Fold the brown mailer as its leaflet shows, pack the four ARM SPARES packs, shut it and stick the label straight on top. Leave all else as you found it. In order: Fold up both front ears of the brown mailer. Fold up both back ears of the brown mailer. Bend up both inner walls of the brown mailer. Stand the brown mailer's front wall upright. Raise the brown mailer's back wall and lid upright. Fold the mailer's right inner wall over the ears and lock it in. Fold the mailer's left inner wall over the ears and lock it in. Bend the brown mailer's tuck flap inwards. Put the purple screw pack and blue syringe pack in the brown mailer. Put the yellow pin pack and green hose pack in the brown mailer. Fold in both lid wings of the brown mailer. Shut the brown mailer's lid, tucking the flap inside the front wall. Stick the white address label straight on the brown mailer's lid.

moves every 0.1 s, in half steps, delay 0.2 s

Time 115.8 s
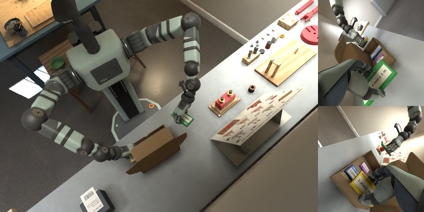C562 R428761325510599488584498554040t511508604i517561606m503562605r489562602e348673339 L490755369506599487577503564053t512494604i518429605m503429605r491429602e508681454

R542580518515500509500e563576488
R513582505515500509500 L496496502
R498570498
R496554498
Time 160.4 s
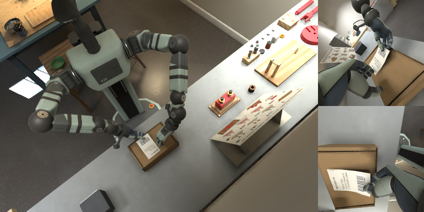C562 R436767346591539485467589531000t512532604i517541605m504542605r490538602e352677337 L464758340500600500580500560039t513487604i518435605m503435605r489434602e492676417

L444536459
L474540485
L496534498
L502526502
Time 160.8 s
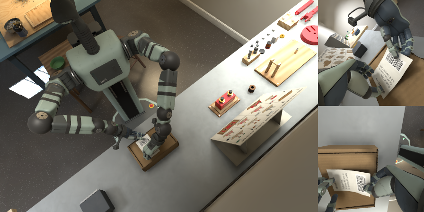C562 R435767345591538485467589531000t512532604i517541605m504542605r490538602e352677337 L449766328500600501580499560039t513487604i518435605m503435605r489434602e482682403

L500514504
L500508504500500500500
L500508504
Lm500498500
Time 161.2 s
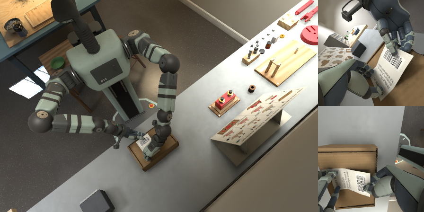C562 R435767345591538485467589531000t512532604i517541605m504542605r490538602e352677337 L449769328500600499580500560039t513487604i518435605m503436605r489434602e481686401

Rt501508498i500494498m500498499 Lm500498501
R498500500t500503499i500498499m500499499 Lt500499501
R500502500t500499500i500501500m500501500 Lm501498501
R500500500r500501500
Ri500503500m500502500r500502500
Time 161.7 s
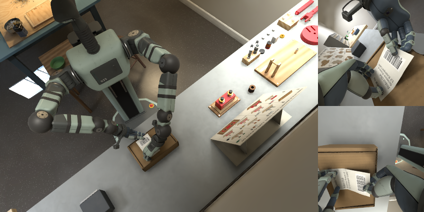C562 R435767345591538485467589531000t513532605i517541605m503542605r490538602e352677337 L449769327500600499580500560040t513487604i518435605m503435605r489434602e481686401

Rt500500499i500505501m500502500
R500500500t500498499i500508501m500503500r500504500 Lt499499500
Rt500494500i500514500m500509501r500507500 Lm500498501
R500498502t500490500i500519498m500512501r500517501
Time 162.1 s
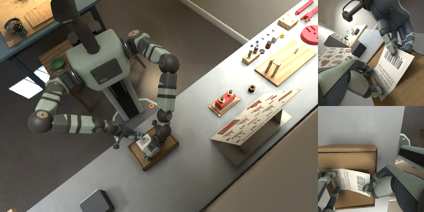C562 R435767345591538485467589531000t512530605i517541605m504543604r490540602e352677337 L449769327500600500580500560040t513487605i518435605m504435605r489434602e481686401

R493496511i500521497m500511501r500512500
R484498520t500497500i501510499m500511501r500508499
R477500528i501504501m500509500r500504499 Lt499499499m499498500
R469500533 L502506504
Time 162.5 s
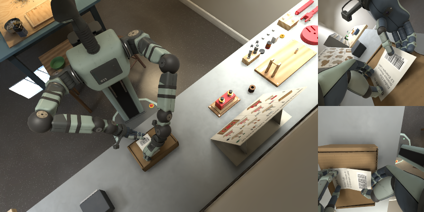C562 R435766345591538484468590530020t512521604i517556604m504552605r490553603e352676337 L449769327500600499580500560040t513487605i518435605m504435605r489434602e481686401

R448496539i501501501m499506499 L501494506
R425490534i500500501 L497482510t496500500
R408482505500498500500i500499501m499501500e402498506 L485480526t499501500m500501500
R401480474i500498500m500499500e375504513 L476490537
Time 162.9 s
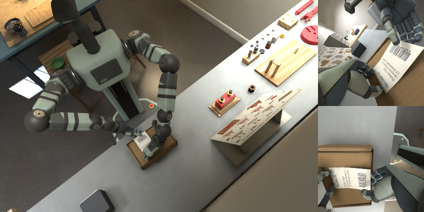C562 R430766351591539485467589531025t512521604i518559605m504560605r490557602e348675338 L449769328500600500580500560039t513486604i518435605m503433605r489434602e481685401

R399482456502498502500i500498500m500498501e366512524 L477508530
R407484451m500497501e379516532 L487518515m500501500
R442490468e426512524 L497520506
R481498488500500500500i500499500m500497500e477504508 L502512504
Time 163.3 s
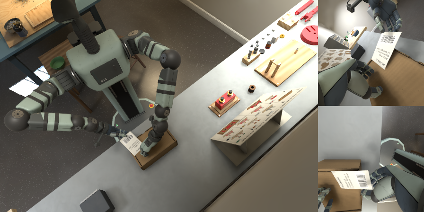C562 R410762347591539486467589531025t512521604i518558605m503560605r490557602e324675341 L445768333500600500580500560040t512486604i518435605m503434605r489434602e483682404

L503494506
L501480512
L486480524e507488511
L474492537
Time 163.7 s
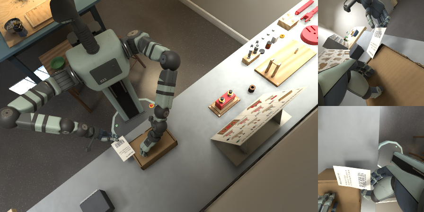C562 R403761343591539486467589531023t512521604i518557605m503557606r490557602e314676344 L445770334500600500580500560039t512486604i518435605m503434605r489434602e483683403

Rm500500499 L477508532
L490516517
R502498502 L499520506
Rm500501500 L500512502
